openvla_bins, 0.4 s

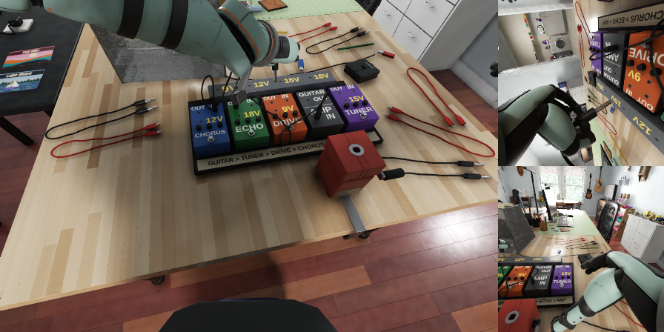R 363 -107 309, -63 27 73, 25 -82 52, 81, tips 13 -10 103, 18 89 104, 3 90 105. L 53 -229 478, -14 -33 93, -98 15 -9, 2, tips 16 -28 89, 16 -48 91, 5 -38 53. Base. Head -1 44. Camera 471, 0 -54 -84

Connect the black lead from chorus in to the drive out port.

128 128 128 128 128 128 255 128 128 128 128 128 128 128 128 128 133 126 149 147 125 144 0 128 128 128 128 128 128 128 128 128 128 128 128 128 128
